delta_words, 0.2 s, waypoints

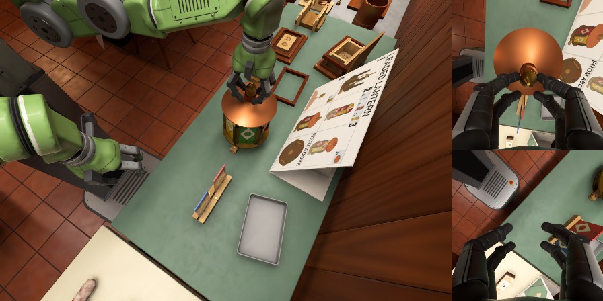R -249 491 179, 7 99 12, 96 -10 25, 47, tips 18 -32 147, 18 31 147, -18 31 147, -18 -31 147. L 58 454 380, 0 100 0, 94 0 -33, 25, tips 18 21 147, 18 -20 147, -18 -19 147, -18 19 147. Base. Camera 703, -1 91 42, 100 1 0

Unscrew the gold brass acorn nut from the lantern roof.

R right 0 tipaway 0t500500500i500500500m500500500r500500500 L left 8 away 5 cw 30 close 1t500502500i500501500m500505500r500495500 B500500500
